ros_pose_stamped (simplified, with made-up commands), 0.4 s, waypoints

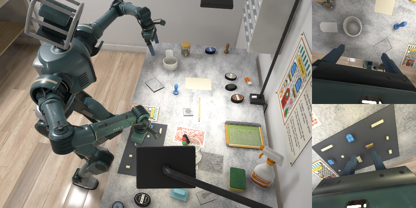R 463 -282 73, -1 1 -100, -19 -98 0, 45. L 414 312 183, 27 0 -96, 0 -100 0, 110. Base. Camera 663 -948 1086, -13 67 -73, 98 18 -2
right_pose: {position: {x: 0.4628, y: -0.2823, z: 0.0732}, orientation: {x: -0.995, y: 0.096, z: 0.004, w: 0.002}}
right_gripper: {position: 0.0454}
left_pose: {position: {x: 0.4144, y: 0.3119, z: 0.1832}, orientation: {x: -0.991, y: -0.001, z: -0.136, w: 0.000}}
left_gripper: {position: 0.1100}
base: {forward: 0.0000, left: 0.0000, turn_left: 0.000}

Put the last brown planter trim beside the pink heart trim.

right_pose: {position: {x: 0.4678, y: -0.3065, z: 0.0744}, orientation: {x: -0.993, y: 0.118, z: 0.004, w: 0.002}}
left_pose: {position: {x: 0.4143, y: 0.3122, z: 0.1832}, orientation: {x: -0.991, y: -0.001, z: -0.136, w: 0.001}}
base: {forward: 0.0001, left: -0.0001, turn_left: 0.000}
